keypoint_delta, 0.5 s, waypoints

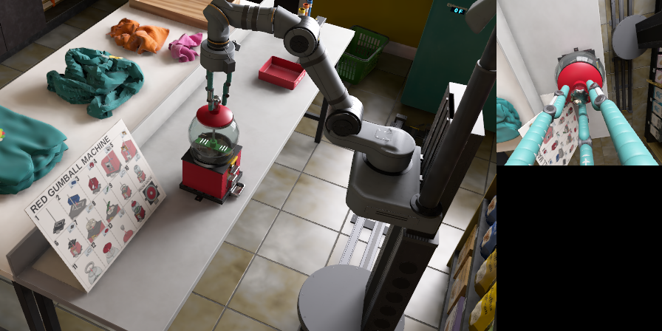R -24 1006 1372, -1 100 0, 99 1 11, 43. Base. Camera 1362, 5 68 73, 100 -8 0

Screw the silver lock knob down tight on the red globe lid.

R500500499522500502478500498 B500500500
